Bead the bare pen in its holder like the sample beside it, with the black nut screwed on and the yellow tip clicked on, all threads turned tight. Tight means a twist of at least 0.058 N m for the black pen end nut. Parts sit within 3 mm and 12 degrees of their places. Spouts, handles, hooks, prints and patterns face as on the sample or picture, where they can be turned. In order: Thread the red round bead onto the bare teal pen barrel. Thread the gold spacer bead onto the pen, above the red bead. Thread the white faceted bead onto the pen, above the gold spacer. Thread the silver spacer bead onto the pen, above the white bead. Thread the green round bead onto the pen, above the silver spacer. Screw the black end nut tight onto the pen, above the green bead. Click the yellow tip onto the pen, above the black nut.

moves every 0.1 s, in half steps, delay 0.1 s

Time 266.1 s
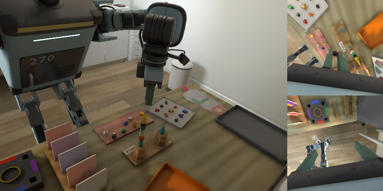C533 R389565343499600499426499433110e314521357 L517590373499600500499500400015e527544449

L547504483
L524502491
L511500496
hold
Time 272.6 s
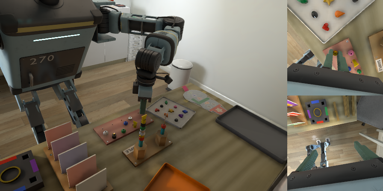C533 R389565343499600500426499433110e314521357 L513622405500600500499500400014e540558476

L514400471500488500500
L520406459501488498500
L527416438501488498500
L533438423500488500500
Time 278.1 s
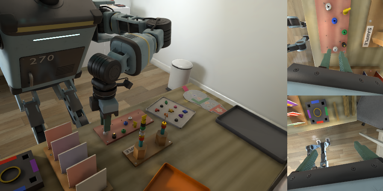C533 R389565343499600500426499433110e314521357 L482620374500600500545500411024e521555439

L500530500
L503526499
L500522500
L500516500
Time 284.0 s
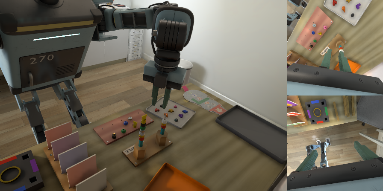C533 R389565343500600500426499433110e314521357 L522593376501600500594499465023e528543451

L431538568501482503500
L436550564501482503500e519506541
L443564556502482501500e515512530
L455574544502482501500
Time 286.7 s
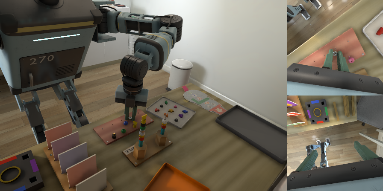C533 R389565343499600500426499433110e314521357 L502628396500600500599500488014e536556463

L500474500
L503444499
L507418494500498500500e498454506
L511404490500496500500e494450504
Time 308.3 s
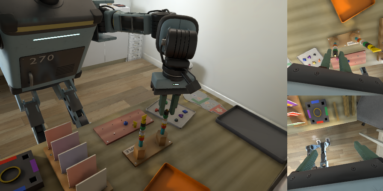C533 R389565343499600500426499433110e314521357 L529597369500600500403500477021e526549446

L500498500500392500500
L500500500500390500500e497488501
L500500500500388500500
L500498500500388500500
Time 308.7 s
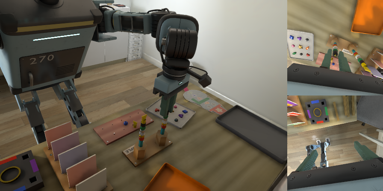C533 R389565343499600500426499433110e314521357 L529596369500600500443500418021e526548446

L500498500499388502500
L500500500500388500500
L500500500500388500500
L498500499500388500500
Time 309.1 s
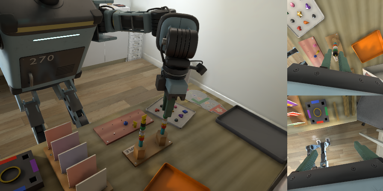C533 R389565343499600500426499433110e314521357 L529596369500600500523500403021e525547446

L500500500500388500500
L501500498502388501500
L501500498500388500500e496488498
L500500500500388500500
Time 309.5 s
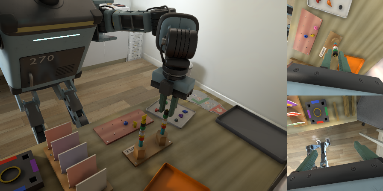C533 R389565343499600500426499433110e314521357 L529596369500600500588500452021e525546446

L499500502500390500500
L500502500500390500500
L501500498500388500500
L501500498502388501500
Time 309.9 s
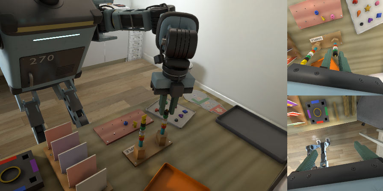C533 R389565343499600500426499433110e314521357 L529596369500600500595500533021e525544446

L500500500502388501500e494486498
L500500500500388500500
L500498500500388500500
L500502500502388501500
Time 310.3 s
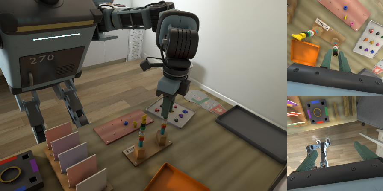C533 R389565342499600500426499433110e314520357 L529596369500600500539500592021e524542446

L500500500502388501500
L500500500500388500500
L500500500501390498500
L499500502502390501500
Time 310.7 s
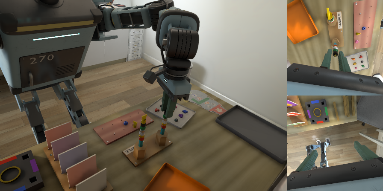C533 R389565342499600500426499433110e314520357 L529596369500600500457500590021e524540446

L500500500500388500500
L502500501500394500500e494482499
L500500500500434500500
hold
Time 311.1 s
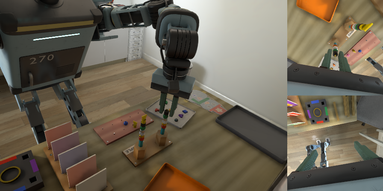C533 R389565343499600500426499433110e314521357 L529596369500600500405500531021e523538446

hold
L500500500502500501487
hold
L500502500
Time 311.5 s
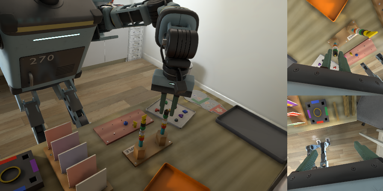C533 R389565343499600500426499433110e314521357 L530596369500600500402500521014e522537446

hold
L499502502500502500495
hold
L500502500500508500500
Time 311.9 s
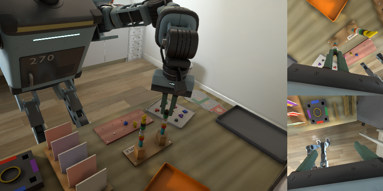C533 R389565343499600500426499433110e314521357 L529596369500600500402500521013e522537446

L500502500500546500500
L500502500500588500500
L500504500499608502500
L500504500499612502500
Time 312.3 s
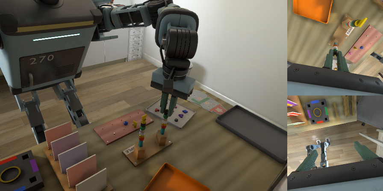C533 R389565343499600500426499433110e314521357 L529596369500600500421500561013e523538446

L500502500500612500500
L500504500500612500500
L500504500500612500500
L500504500500612500500
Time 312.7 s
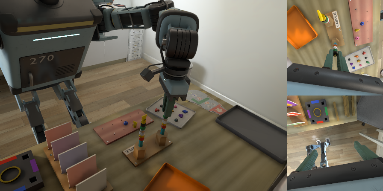C533 R389565343499600500426499433110e314521357 L529596369500600500492500600013e524541446

L498504499500612500500
L500504500500612500500e502506501
L500504500499612502500
L500504500499610502500
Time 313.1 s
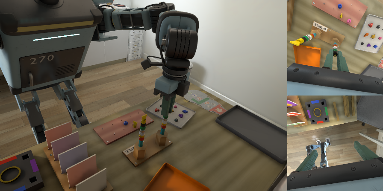C533 R389565343500600500426499433110e314521357 L529596369500600500569500573013e524543446

L500504500500612500500
L498504499500612500500
L500504500499612502500
L500504500499612502500
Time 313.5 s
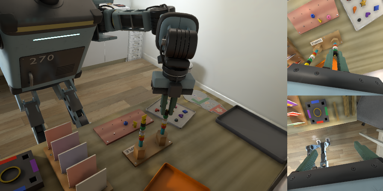C533 R389565343499600500426499433110e314521357 L529596369500600500600500498013e525545446

L500504500499612502500e501502503
L500504500500612500500
L500504500500612500500
L500504500499612502500
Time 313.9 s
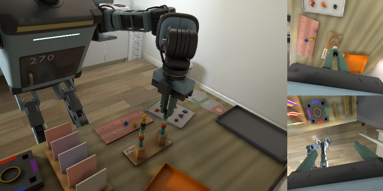C533 R389565343500600500426499433110e314521357 L529596369500600500566500425013e525546446

L500504500499612502500
L500504500500612500500
L500504500500612500500
L500504500500612500500
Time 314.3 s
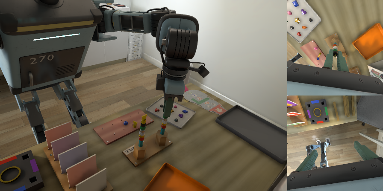C533 R389565343499600500426499433110e314521357 L529596369500600500488500401013e525548446

L500504500500612500500
L500504500499612502500
L500504500499612502500e502502501
L500504500500606500500
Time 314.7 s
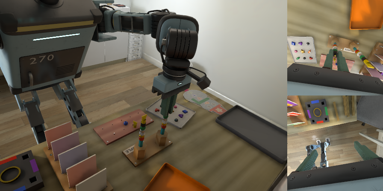C533 R389565343499600500426499433110e314521357 L529596369500600500418500443013e526549446

L500504500500566500500
hold
hold
hold
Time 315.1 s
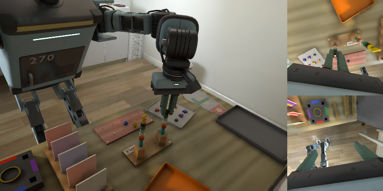C533 R389565343499600500426499433110e314520357 L529596369500600500402500479013e526549446

L500502500500500500510
L500502500500500500508
hold
hold
L500498500500474500500
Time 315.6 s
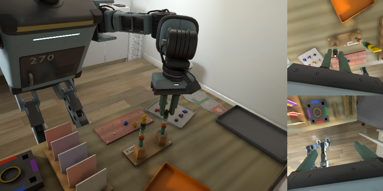C533 R389565343499600500426499433110e314521357 L529597369500600500402500479021e526549446

L500498500500430500500
L500498500500400500500
L500500500500390500500
L500500500500388500500
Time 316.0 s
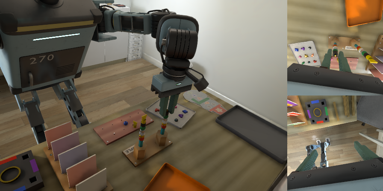C533 R389565343499600500426499433110e314520357 L529596369500600500420500439021e526549446

L498500499499388502500e498490499
L498500499499388502500
L500500500502388501500
L500500500502388501500
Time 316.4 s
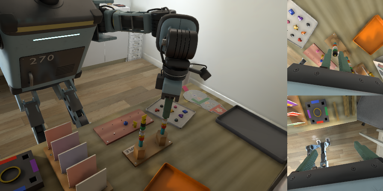C533 R389565343499600500426499433110e314521357 L529597369500600500492499400021e526547446

L500500500500388500500
L500500500500388500500
L500500500500388500500
L500500500500388500500e498488499
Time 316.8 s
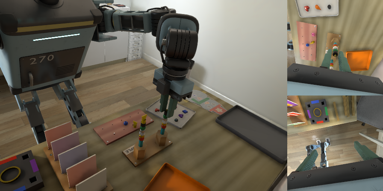C533 R389565343499600500426499433110e314521357 L529597369500600500569500427021e525547446

L500500500502388501500
L500498500502388501500
L500500500500388500500
L501500498501388498500
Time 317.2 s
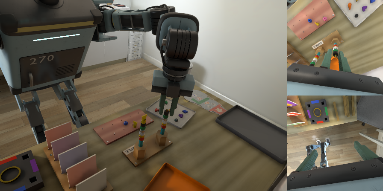C533 R389565343499600500426499433110e314521357 L529596369499600500600501502021e525545446

L501500498500388500500
L500500500500390500500
L502500501502390501500e495484502
L502500501502388501500
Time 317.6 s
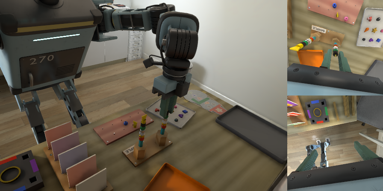C533 R389565342499600500426499433110e314521357 L529597369500600500565500576021e525544446

L500500500500388500500
L498502499500388500500
L500500500502388501500
L500500500502388501500
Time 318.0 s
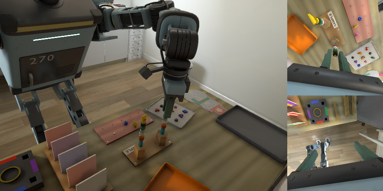C533 R389565343499600500426499433110e314521357 L529597369500600500487500599021e524541446

L500500500500388500500
L500500500500388500500
L502500501502388501500
L500500500502414501500
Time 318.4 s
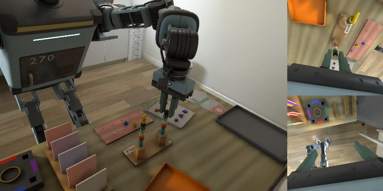C533 R389565343499600500426499433110e314521357 L530597369500600499418500557021e523539446

L500500500500458500500
hold
hold
L500500500500500500487
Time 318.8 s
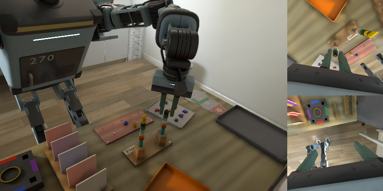C533 R389565343499600500426499433110e314521357 L530597369500600500402500521021e523538446

hold
hold
hold
hold
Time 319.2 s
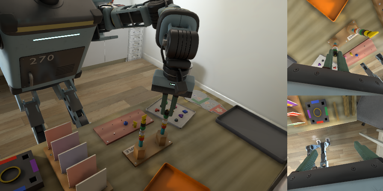C533 R389565343499600500426499433110e314521357 L530597369500600500402500521013e523538446

L500502500500500500494
L500502500500526500500
L500502500500570500500
L500502500500600500500
L500502500500610500500e501504498
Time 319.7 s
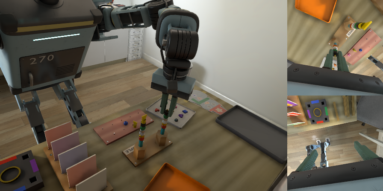C533 R389565343499600500426499433110e314521357 L530597369500600500415500552013e523539446

L500502500500612500500
L500502500500612500500
L500502500500612500500
L500502500500612500500
